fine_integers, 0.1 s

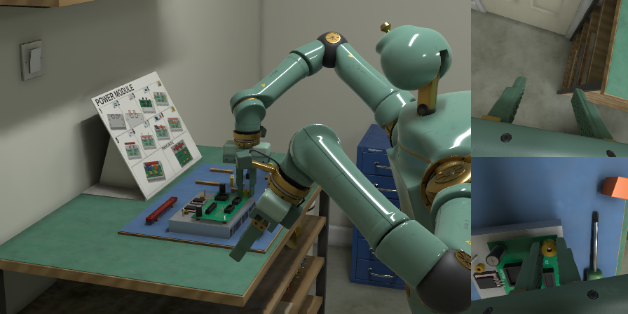R 520 -286 64, 1 1 -100, -99 17 0, 18. L 514 346 184, 53 -11 -84, -21 -98 0, 60. Camera 491 1568 702, 3 -96 -29, -100 -3 1
52042,-28585,6392,-20197,23914,66,1790,51445,34601,18377,29399,-3203,8740,5968

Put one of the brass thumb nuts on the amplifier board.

52071,-28586,6341,-13935,28132,70,937,51468,34584,18361,29401,-3203,8734,5968
